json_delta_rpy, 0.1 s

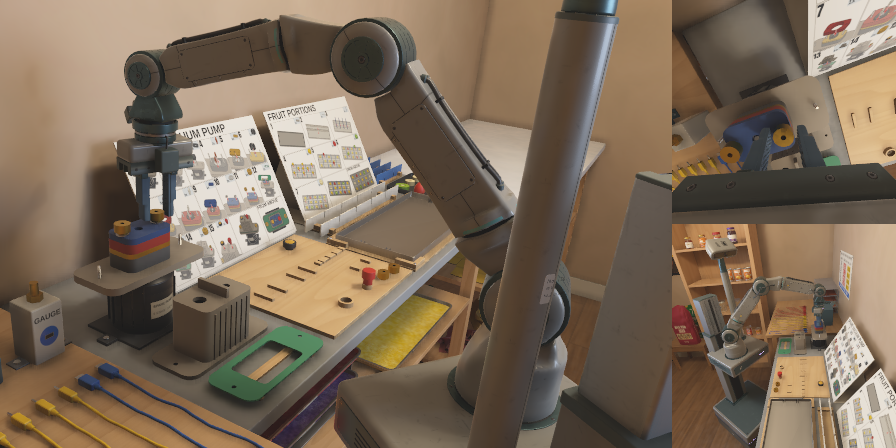R 496 410 197, 0 0 -100, 31 -95 0, 32. Base. Camera -482 594 563, 82 -44 -35, -44 -89 9

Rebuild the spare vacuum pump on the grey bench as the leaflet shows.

{"arm": {"position": {"x": 0.6, "y": 0.3, "z": -0.4}, "rotation": {"roll": -0.1, "pitch": 0.3, "yaw": 12.2}}}
